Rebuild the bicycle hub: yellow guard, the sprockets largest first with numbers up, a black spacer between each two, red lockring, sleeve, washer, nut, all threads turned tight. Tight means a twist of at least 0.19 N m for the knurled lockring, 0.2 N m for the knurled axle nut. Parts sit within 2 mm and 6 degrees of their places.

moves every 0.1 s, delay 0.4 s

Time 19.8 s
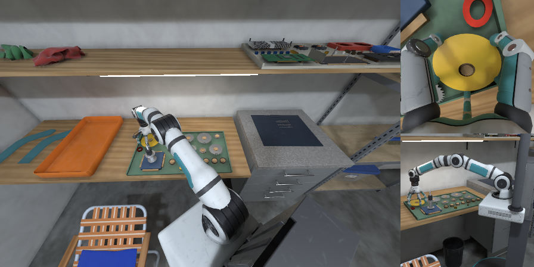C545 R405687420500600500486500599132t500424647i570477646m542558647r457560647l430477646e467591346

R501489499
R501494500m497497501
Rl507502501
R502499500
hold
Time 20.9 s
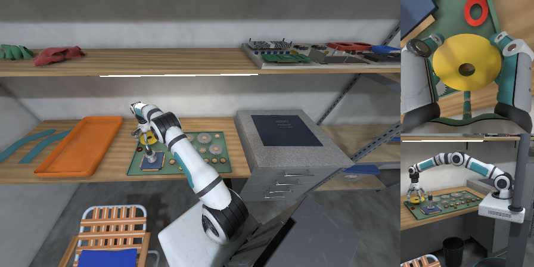C545 R405680420500600500486500599132t500425647i570477646m542559647r456560647l431477647e468586345

R512455471m497496500
R513455469
R513457466
R514463462
R516470457
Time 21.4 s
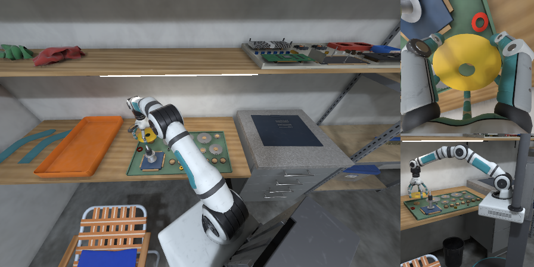C545 R407666413500600500486500599132t500425647i570477646m542559647r456560647l430477647e471573339

R518479454
R518489454
R515505462
R511519472
R506528485
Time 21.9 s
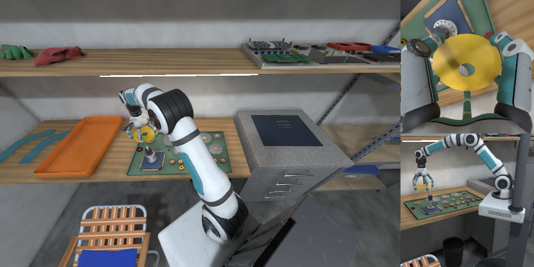C545 R414645394500600500486500599132t500425647i570477646m542558647r456560647l430477647e482552323

R503529495
R502522499
R502514499
hold
hold
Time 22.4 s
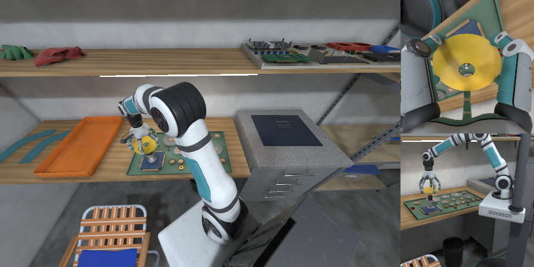C545 R420652377500600500486500599132t500425647i570477646m542558647r456560647l430477647e487545314

R501499500
hold
hold
hold
R501499501
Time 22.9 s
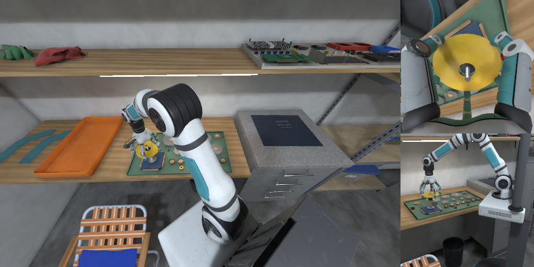C545 R421657376500600500486500599132t500425647i570477646m542558647r456560647l430477647e486546315

R500500501
R501501501
R501501500
R502501500
R501502499
R501502500
R501503500
R502505500
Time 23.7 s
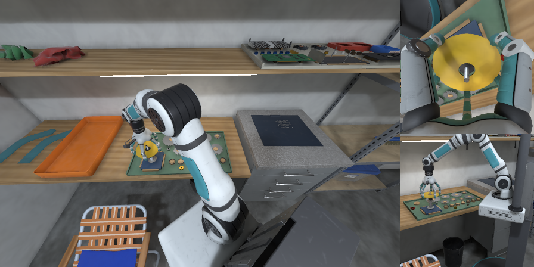C545 R420658377500600500486500599132t500425647i570477646m542558647r456560647l430477647e485546315

R502509499
R501514500
R501516500
R502514500
R502509500t500502500i494501501m497497501r503496501l505501501
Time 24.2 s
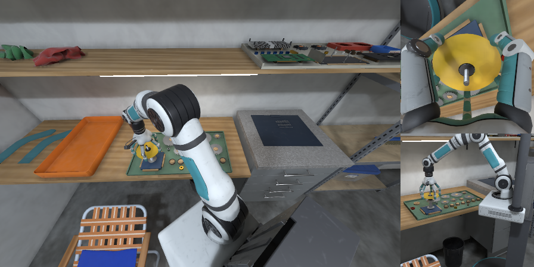C545 R420660377500600500486500599132t500425647i570477646m542558647r456560647l430477647e485547316

R501504499t500501500i498500500m499499500r501499500l502500500
R501501499t500499500i501500500m500501500r500501500l499500500
Rm501501500
Rt500499500i501500500r499501500l499500500
Rt500499500i501500500m501501500r499501500l499500500
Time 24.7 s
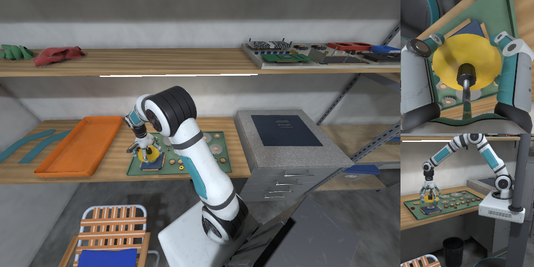C545 R420667377500600500486500599132t500424647i570477646m542558647r456560647l430477647e482549318

Rt500497500i503499500m502502500r498502500l497499500
Rt500494500i507498500m505506500r496505500l493498500
Rt500496500i506498500
Rr498503500l496499500
Rm501502500
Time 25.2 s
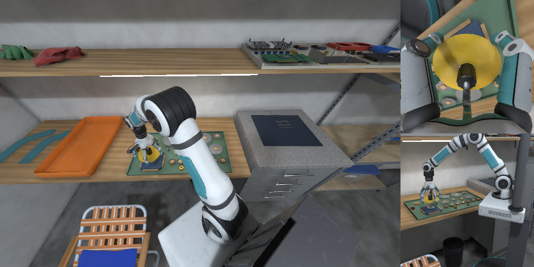C545 R420668377500600500486500599136t500422647i572477646m544560647r455562647l428476647e482549318

hold
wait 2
R501493500t500503500i497501500m499499500r501499500l502501500
R502486500500501500500t500505500i495501500m498497500r503496500l504502500
R502473500
R502463502500501500500t500503500i494502501m497495501r504495501l506502501
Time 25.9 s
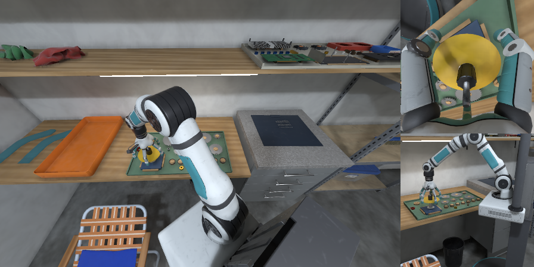C545 R420668377500600500486500599148t500418647i578475646m548566647r452566647l422475647e482549318

R504462506500502500500t500512501i481506502m489484502r511485502l519506502
R507468512t500499500i501500500m500499500r500501500l500499500
R512483520500502500500t500503501i494502501m496495501r504495501l506502501
R515497527t500494499i510497499m505508498r494508498l491497498
R519511535500501500500i506498499
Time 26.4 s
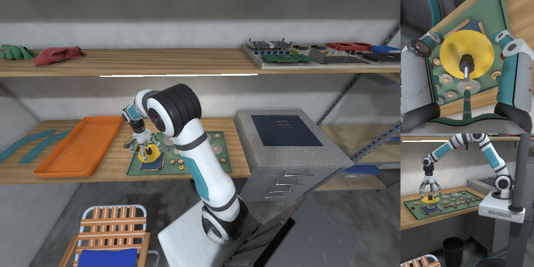C545 R421655377500600500487500599137t500424647i572476647m545562647r455561647l428477647e485546315

R521519539500502500500
R522525540
R522527539501501500500
R522527539501502500500
R521527538
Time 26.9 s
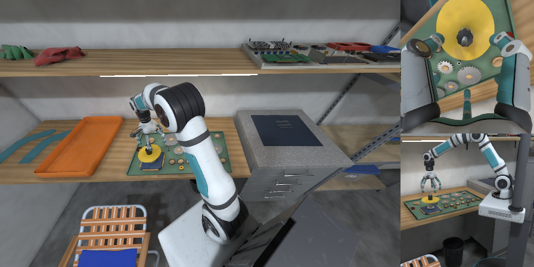C545 R428653391500600500490500600136t500424647i572477647m544561647r456561647l429477647e488547319

R520528537
R519527533501501500500
R515525526501502500500
R510522518501502500500
R506517510
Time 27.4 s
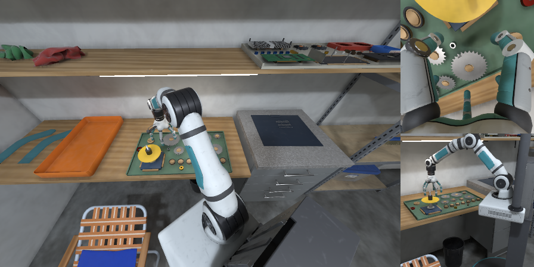C545 R439669414500600499493501600138t500423647i573476647m545562647r454563646l427476646e486560337

R503510504500501501500
R502504500
hold
R501499499
hold
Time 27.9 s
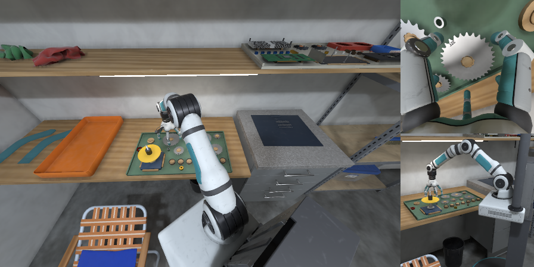C545 R444680423500600499496501600138t500423647i573476647m545563647r454563646l427476646e486568345

hold
hold
hold
R500500499
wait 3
R501503499
R501507499
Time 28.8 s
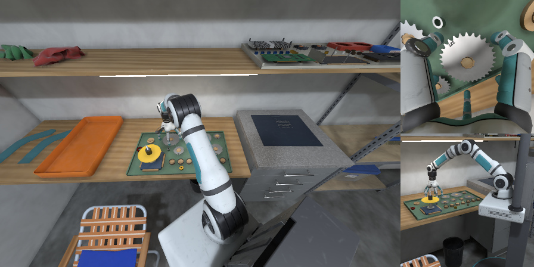C545 R444681423500600499496501600138t500423647i573476647m545563647r454563646l427476646e486568345

R501512499
R500515499
R500513499
R500507499
R501503499501500500500
hold
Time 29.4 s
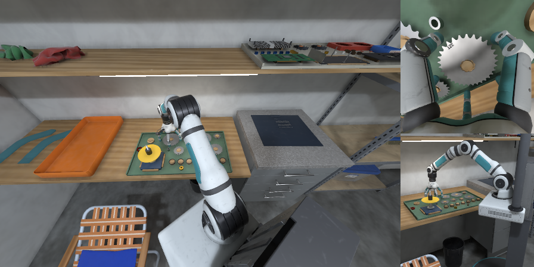C545 R444686423500600499496501600138t500423647i573476647m545563647r454563646l427476646e485570346

hold
Rt500503500i499501500m499498500r502498500l502501500
Ri498501500l503501500
Rt500507500i493502501m496494501r505493501l508503501
Rt500501500i498500500m499498500r501498500l501500500
